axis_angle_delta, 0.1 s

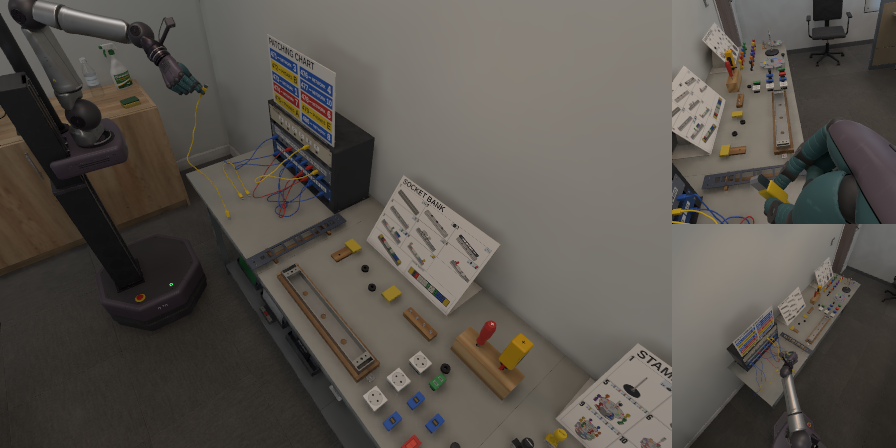R 432 -369 1306, 64 -21 -74, -31 -95 0, 1, tips 16 35 124, 16 58 125, 7 44 65, -10 42 58, -22 42 53. Base. Camera 161 -1588 1842, 40 59 -70, 84 -55 2

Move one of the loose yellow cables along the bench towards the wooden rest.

position: 0.5 4.9 -2.4; rotation: -0.01 0.03 -1.00 1.0; gripper: 0.0; thumb: 0.0 0.6 -0.2; index: 0.1 -0.6 -0.2; middle: 0.0 0.0 0.0; little: 0.0 0.0 0.0
base: 0.0 0.0 0.0
